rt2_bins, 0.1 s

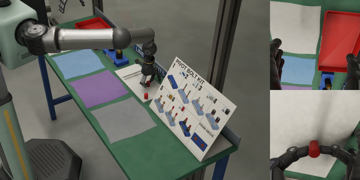R 578 -411 20, 0 0 -100, 99 17 0, 15, tips 0 -19 129, 23 84 142, 0 14 130, -23 79 145. L 597 301 221, -1 0 -100, 98 -20 -1, 126, tips 0 76 145, 23 -74 147, 0 -74 147, -23 -74 147. Base. Camera -494 -1448 1224, 52 56 -64, 73 -68 0

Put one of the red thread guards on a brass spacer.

0 128 128 130 128 128 128 254 128 128 128 128 127 129 128 128 128 128 128 128 128 128 128 128 128 128 0 128 128 128 128 128 128 128 128 128 128 128 128 128 128 128
